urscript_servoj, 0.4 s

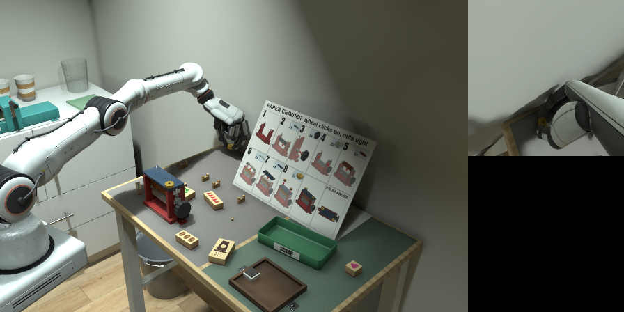R joints -3 72 24 -64 89 54, 890 -81 40, 1 -2 -100, 35 -94 2, 17, tips 22 46 176, 33 85 178, 9 84 178, -14 60 80, -31 60 72. Torso joints 445. Base. Camera -410 -984 831, 73 50 -47, 56 -83 0
servoj([-0.0538, 1.2646, 0.4122, -1.1130, 1.5495, 0.9430])
rq_move(223)
set_thumb([0.022, 0.046, 0.176])
set_index([0.033, 0.085, 0.178])
set_middle([0.009, 0.084, 0.178])
set_ring([-0.014, 0.060, 0.080])
set_little([-0.031, 0.060, 0.072])
set_torso([0.445])
set_base([0.000, 0.000, 0.0000])

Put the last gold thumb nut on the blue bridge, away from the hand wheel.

servoj([-0.0522, 1.0829, 0.6651, -1.0894, 1.4588, 0.9990])
rq_move(251)
set_thumb([0.022, 0.059, 0.173])
set_index([0.033, 0.080, 0.176])
set_middle([0.009, 0.078, 0.175])
set_ring([-0.014, 0.060, 0.079])
set_little([-0.030, 0.060, 0.072])
